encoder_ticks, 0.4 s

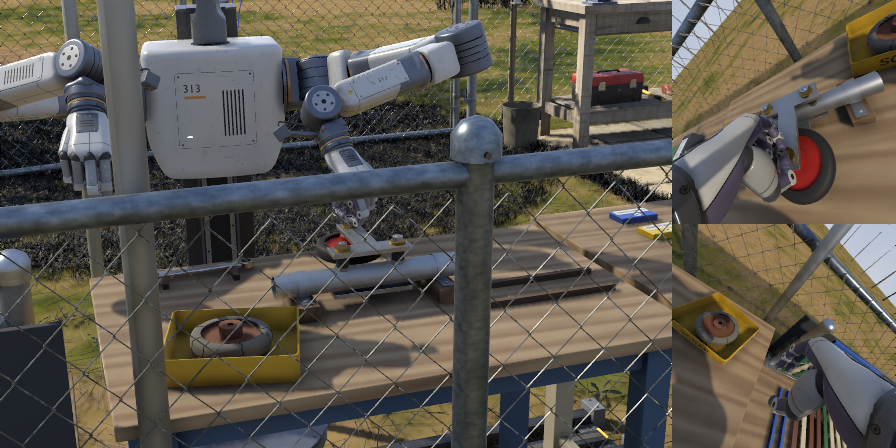R joints 99 47 -80 101 -111 82 -127, 608 -206 223, 0 0 -100, 100 0 0, 45, tips 15 17 124, 24 76 126, 6 77 125, -10 40 66, -21 39 59. L joints 114 51 -117 133 61 -86 110, 467 213 103, -1 0 -100, -89 -45 1, 4, tips 19 -33 106, 20 -59 107, 7 -45 62, -10 -43 56, -22 -42 51. Torso joints 595. Base. Camera 2090 -86 651, -94 16 -31, 17 98 -2
3170,2588,1133,3196,785,2985,608,45,15,17,124,24,76,126,6,77,125,-10,40,66,-21,39,59,3349,2627,720,3558,2742,1072,3301,4,19,-33,106,20,-59,107,7,-45,62,-10,-43,56,-22,-42,51,595,0,0,2048

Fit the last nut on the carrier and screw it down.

3170,2587,1133,3195,785,2985,608,45,15,17,124,24,76,126,6,77,125,-10,40,65,-21,39,58,3378,2808,681,3538,2800,1444,2630,0,20,-42,102,21,-50,102,7,-45,62,-10,-43,56,-21,-41,51,594,0,0,2048
